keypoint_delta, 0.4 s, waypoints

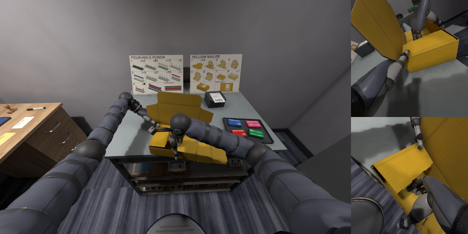R -5 524 310, 6 93 -36, -16 36 92, 80, tips 15 -14 121, 20 78 125, 4 84 123, -12 83 122, -28 85 109. L -140 535 454, 10 96 -25, -99 10 -1, 30, tips 58 -105 72, 27 -146 95, 5 -154 102, -17 -142 101, -40 -123 85. Base. Head -2 44. Camera 1411, 0 69 72, 100 0 0

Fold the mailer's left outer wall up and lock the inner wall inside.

R500514501503493490502502496t500501500i500504501m500506502r500500500l500500500 L503514501495498500486503501t493500503i500499500m500500499r499498496l500499499 B500500500
